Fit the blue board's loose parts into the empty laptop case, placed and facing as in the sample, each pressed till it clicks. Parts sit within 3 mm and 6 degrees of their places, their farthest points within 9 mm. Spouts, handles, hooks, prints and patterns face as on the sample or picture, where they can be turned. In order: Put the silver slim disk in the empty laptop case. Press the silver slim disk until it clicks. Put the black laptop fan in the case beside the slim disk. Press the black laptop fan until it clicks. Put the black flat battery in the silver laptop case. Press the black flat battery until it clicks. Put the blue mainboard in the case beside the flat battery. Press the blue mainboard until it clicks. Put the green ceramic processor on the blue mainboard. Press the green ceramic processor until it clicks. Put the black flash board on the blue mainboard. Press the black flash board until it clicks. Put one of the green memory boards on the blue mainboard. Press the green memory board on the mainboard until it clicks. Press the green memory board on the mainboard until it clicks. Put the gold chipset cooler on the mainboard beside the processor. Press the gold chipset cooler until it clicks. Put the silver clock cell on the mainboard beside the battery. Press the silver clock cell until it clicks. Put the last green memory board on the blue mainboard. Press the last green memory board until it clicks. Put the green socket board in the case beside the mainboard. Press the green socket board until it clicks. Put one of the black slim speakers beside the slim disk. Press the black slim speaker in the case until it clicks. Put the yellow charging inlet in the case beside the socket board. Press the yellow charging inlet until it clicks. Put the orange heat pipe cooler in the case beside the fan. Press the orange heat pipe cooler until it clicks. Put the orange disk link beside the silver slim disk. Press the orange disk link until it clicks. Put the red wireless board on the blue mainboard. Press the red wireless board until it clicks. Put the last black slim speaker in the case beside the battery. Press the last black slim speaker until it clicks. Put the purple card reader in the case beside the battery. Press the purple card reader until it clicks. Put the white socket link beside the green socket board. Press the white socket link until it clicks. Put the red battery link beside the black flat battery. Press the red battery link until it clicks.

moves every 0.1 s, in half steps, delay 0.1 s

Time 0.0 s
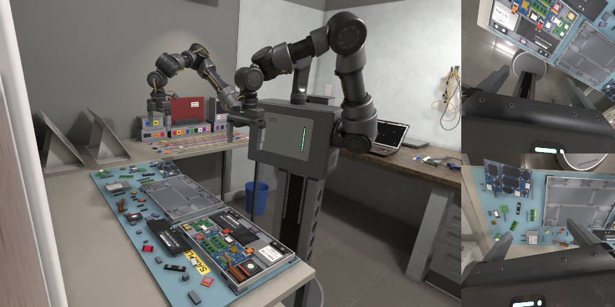C518 R424574548500600500580500440110e459492599 L517564464500600500420500560110e583474457

hold
R500496500 L500496500
R500486500e500486500 L500486500e500486500
R500472500e500472500 L500472500e500472500
R502458500e500458500 L502458500e500458500
R502448500e502452498 L502448500e502454502
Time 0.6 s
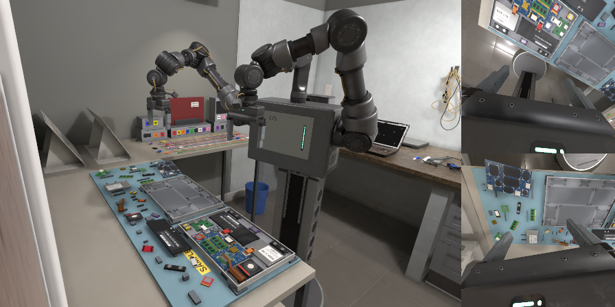C518 R423571548500600500580500440110e460489599 L517561464500600500420500560110e583471457

R502444500e504450499 L502444500e503452503
R500448500e502452498 L500450500e502454502
R500454498e500454500 L500456500e500456500
R500458498e498456500 L500458500e500456500
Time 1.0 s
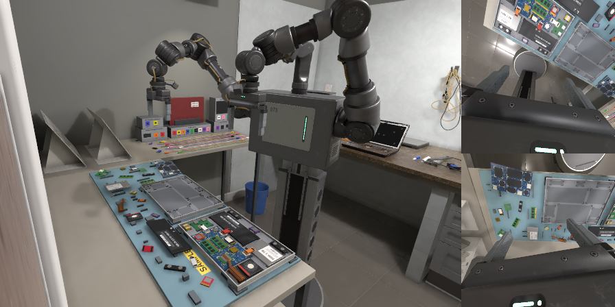C518 R424560548500600500580500440110e460480599 L517551464500600500420500560110e584462458

R500458500e498456500 L500456500e500456500
R500456500e500456500 L500456500e500456500
R500454500e500456500 L500454500e500456500
R502456500e500458500 L502456500e500456500
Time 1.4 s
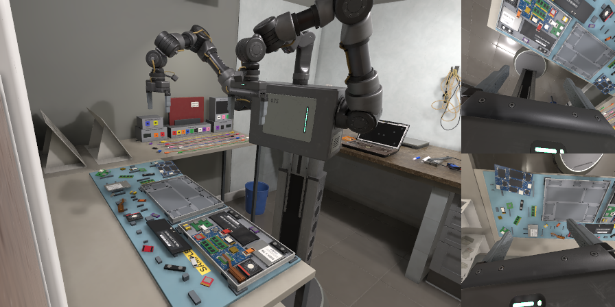C518 R423551548500600500580500440110e460471599 L517542464500600500420500560110e584453458

R502458500e500458502 L500458500e500456500
R500456500e500456500 L500458500e500456500
R500458500e498456500 L500458500e498456498
R500466500e496460501 L500464498e497458495
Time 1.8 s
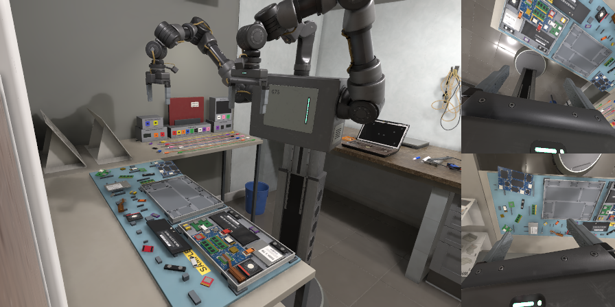C518 R424542548500600500580500440110e460462599 L517533464500600500420500560110e584444458

R500478500e493472503 L500478498e495470495
hold
hold
hold
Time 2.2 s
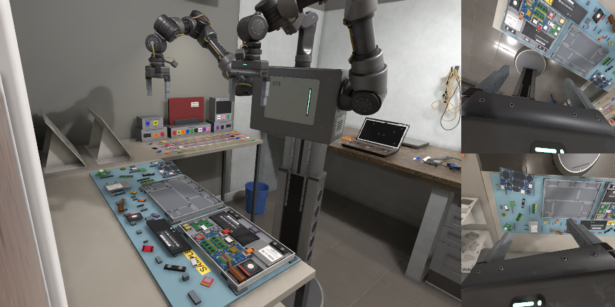C518 R424538548500600500580500440110e459456599 L517529464500600500420500560110e583438457

hold
hold
R502498498 L502498500 B500500499
B500500495
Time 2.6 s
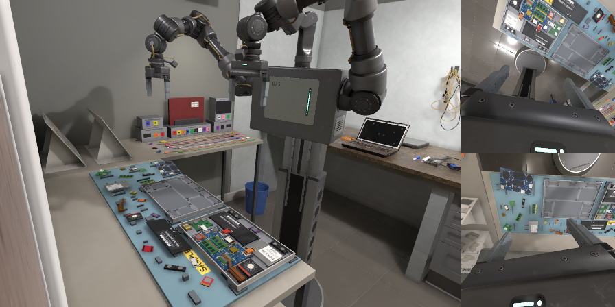C518 R423538548500600500580500440110e459456599 L517529464500600500420500560110e583438457

B500500488
B500500481
B500500474
R501500504 B500500467
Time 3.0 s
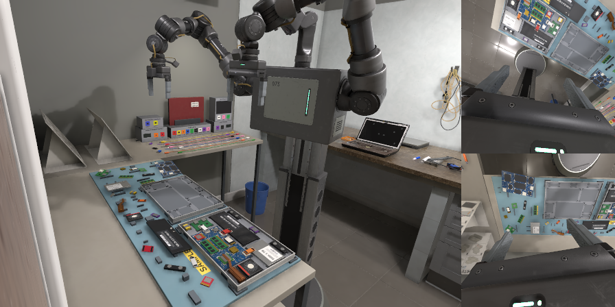C518 R424538553500600500578500437110e461456603 L515529466500600500422500562110e580438457

B500500461
L500500502 B500500456
R500498502 B500500450
B500500444
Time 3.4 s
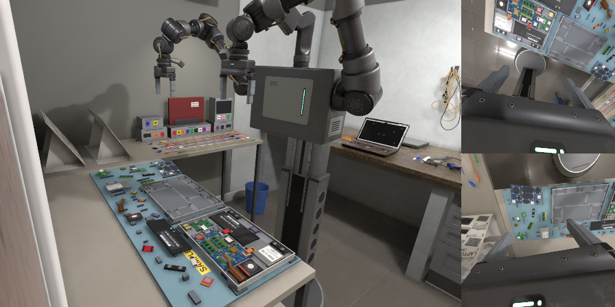C518 R427538571500600500570500429110e470456617 L507529475500600500430500571110e571438458

L500498502 B500500439
R502500502 B500500435
R502500502 B500500430
B500500428
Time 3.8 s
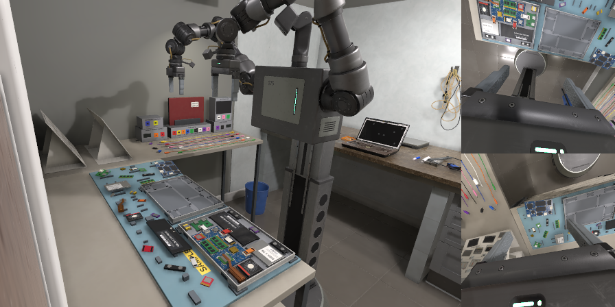C518 R436538599500600500556500417110e487456636 L496529489500600500444500583110e557438461

B500500423
B500500422
B500500420
B500500418
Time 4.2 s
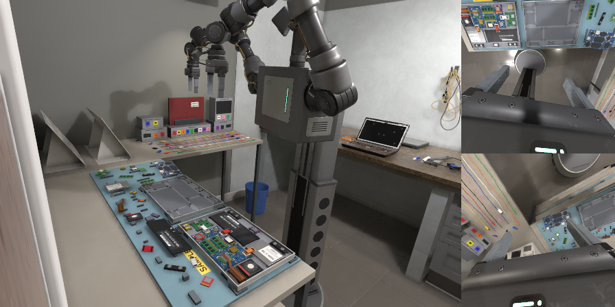C518 R454538631500600500535500406110e512456655 L488528510500600500464500593110e540438469

B500500415
R503498501 B500500416
B500500418
L502500499 B500500417
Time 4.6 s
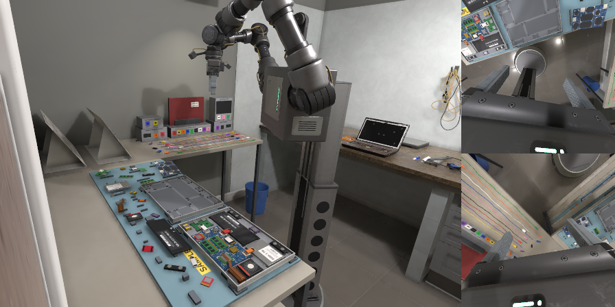C518 R482538660500600500511500401110e544456669 L484528535500600500489500599110e524438481

B500500418
B500500421
B500500422
B500500425
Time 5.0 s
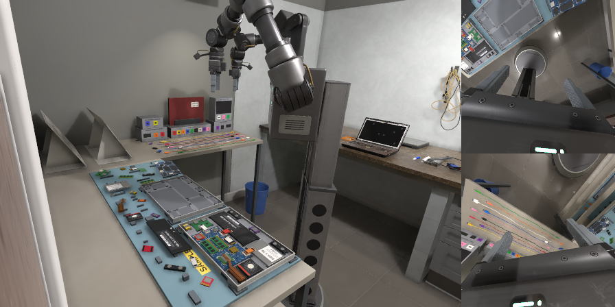C518 R516538681500600500486500401110e578456674 L487529559500600500514500599110e512438497

B500500430
B500500435
B500500440
R497500496 B500500443
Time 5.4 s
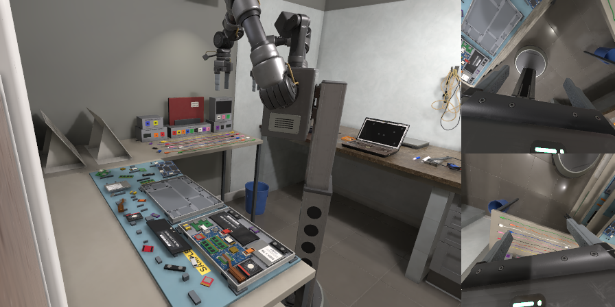C518 R549538692500600500465500406110e608456671 L494528579500600500535500594110e505438513

B500500448
R498500499 L499500497 B500500454
B500500461
B500500467
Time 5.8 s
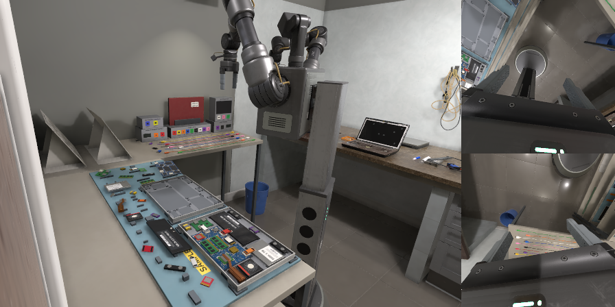C518 R574538695500600500450500413110e629456665 L502529592500600500550500587110e503438525

B500500474
R496498499 B500500480
B500500487
R496500499 L499500498 B500500494
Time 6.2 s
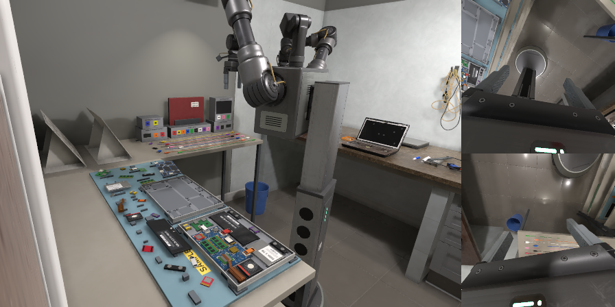C518 R587538695500600500443500418110e639456661 L507529598500600500557500582110e502438532

B506500499
B519500500
B535500500
L487504509 B546500500
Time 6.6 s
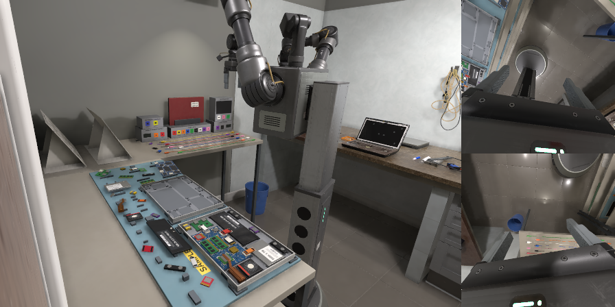C518 R587537696499600500442500419110e638456662 L506528600499600500558500582110e499438535

B549500500
B545500500
B534500500
B519500500
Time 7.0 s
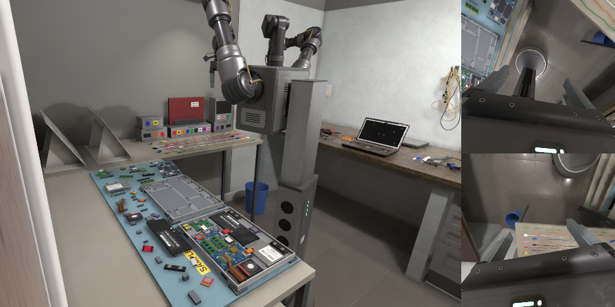C518 R568538709500600500442500419110e621456674 L486529614501600499558500582110e482438547

R515492487 B505500501
B499500506
B498500513
B499500520
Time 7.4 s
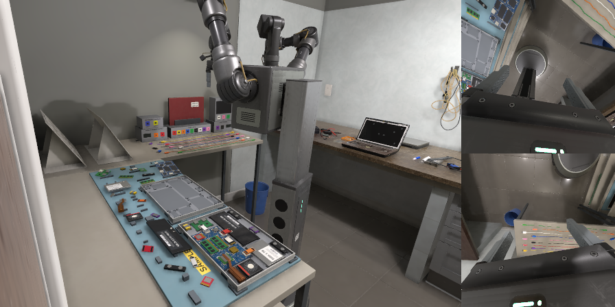C518 R565537711500600500442500418110e617456677 L484528615500600500558500582110e478438549

B500500526
R491502502 L492502500 B501500532
B501500537
B500500543
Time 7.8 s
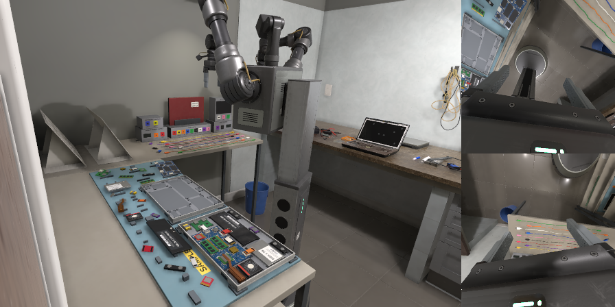C518 R552538711500600500449500414110e607456681 L479529610500600500551500586110e479438543

R501496496 B500500548
B500500553
B500500558
B500500563
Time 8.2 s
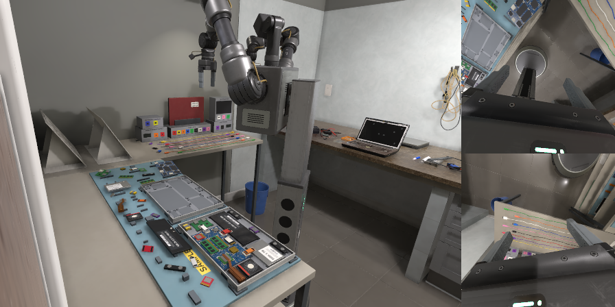C518 R530537708500600500462500408110e588456687 L472528597500600500538500592110e481438531

R498500499 B500500566
B500500570
B500500574
R500498497 L500500497 B500500576
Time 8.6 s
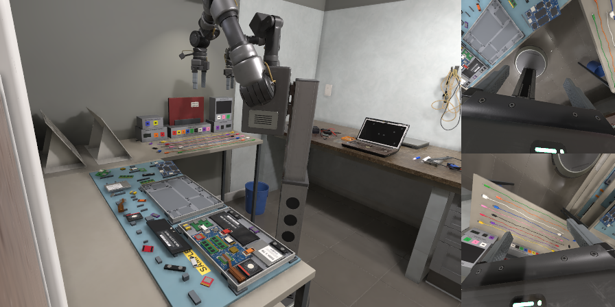C518 R499538700500600500481500402110e560456690 L465528579500600500519500598110e487438516

B500500579
B500500580
B500500582
B500500584
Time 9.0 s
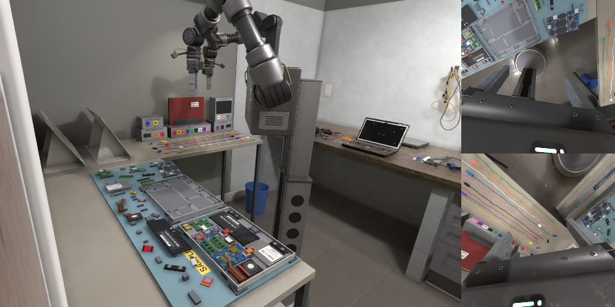C518 R465538681500600500505500400110e527456687 L461529556500600500495500600110e498438500

B500500584
B500500584
B500500583
B500500584
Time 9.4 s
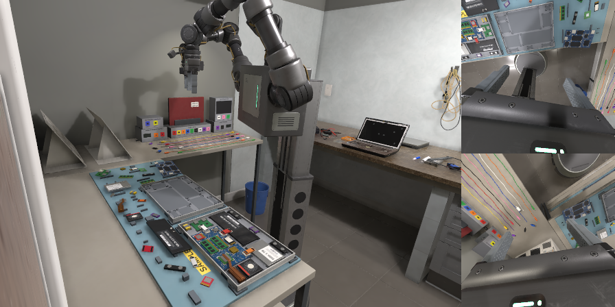C518 R436538653500600500530500405110e494456674 L464528531500600500469500595110e514438487

B500500581
B500500579
B500500578
B500500574
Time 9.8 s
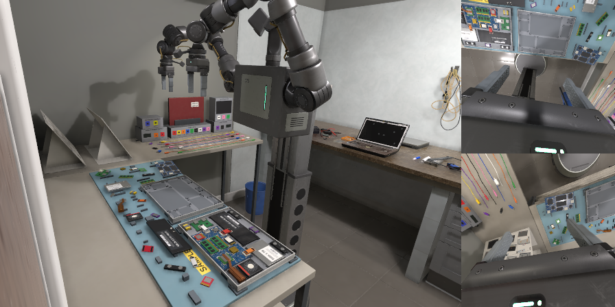C518 R414538619500600500553500415110e466456654 L472529508500600500447500584110e532438478

B500500572
B500500569
B500500564
B500500559
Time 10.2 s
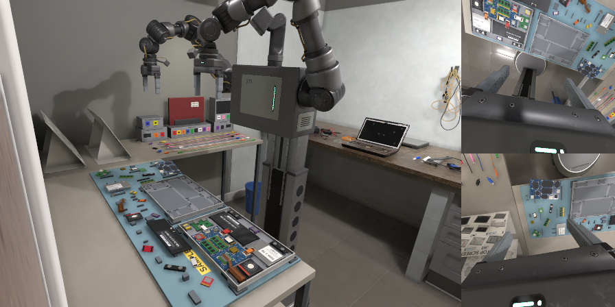C518 R403538586500600500571500429110e446456632 L484528490500600500429500571110e549438474

B500500555
B500500551
R502500502 B500500544
L500500502 B500500538
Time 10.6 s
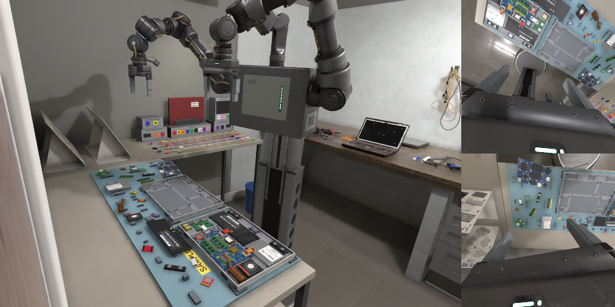C518 R400538559500600500582500442110e434456611 L496528478500600500418500557110e563438473

B500500534
R499500502 B500500528
B500500522
B500500515
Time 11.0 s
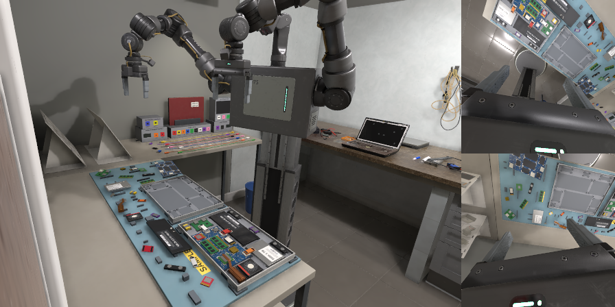C518 R400538543500600500587500451110e429456598 L504529473500600500413500548110e571438474

R501500503 L499500502 B500500508
hold
hold
R499500502
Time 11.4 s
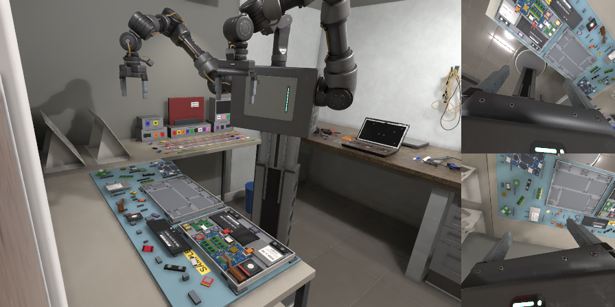C518 R401538538500600500589500454110e427456595 L507529471500600500411500546110e573438475

hold
hold
L508506497500498500500
L516516491500492500500
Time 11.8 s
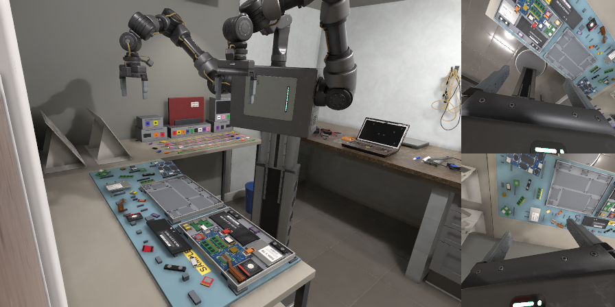C518 R401538538500600500589500454110e427456595 L507529471500600500411500546110e573438475

L541538478500482500500
L564560463500470500500
L587578451500460500500
L598592443500454500500
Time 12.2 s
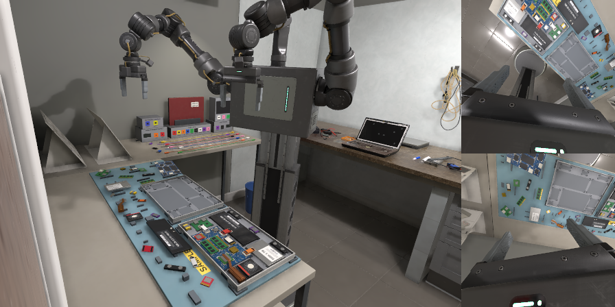C518 R400538539500600500589500454110e427456595 L513535468500600500407500535110e577439469

L603596442500454500500
L603596442500452500500e553550405
L603596442500452500500e561570391
L605596443500452500500e570592384
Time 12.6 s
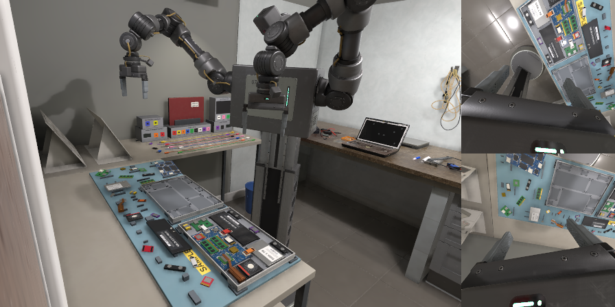C518 R401538538500600500589500454110e427456595 L534554456500600500400500504110e586447451

L603596442500454500500e578604391
L606598441498452499500e592624395
L603596442498452499500e599626415
L602596444498452499500e609628434
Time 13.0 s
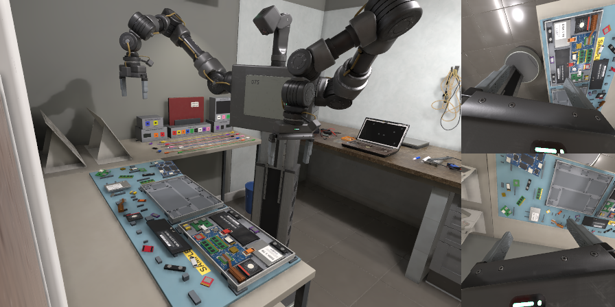C518 R401538538500600500589500454110e427456595 L554574444500600501404500471110e603468429

L602596444500452500500e620632453
L602596444500454500500e621626473
L595588446498458499500e613614492
L581576453498462499500e593586505
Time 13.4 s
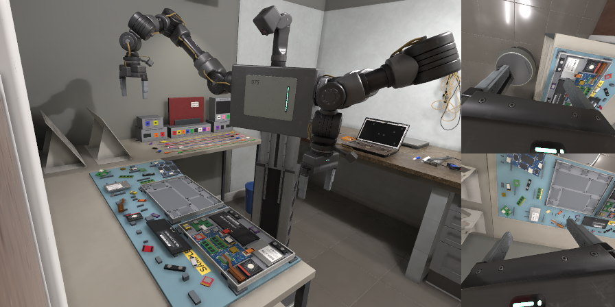C518 R401538538500600500589500454110e427456595 L575594433499600501419500441110e626494418

L554550468498474499500e557554508
L528526483498486499500
L509508495
L501502498500498500500
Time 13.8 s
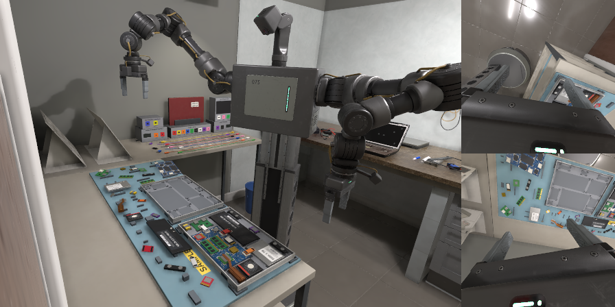C518 R401537538500600500589500454110e427456595 L587605426500600500432500427110e640506419

hold
hold
hold
hold
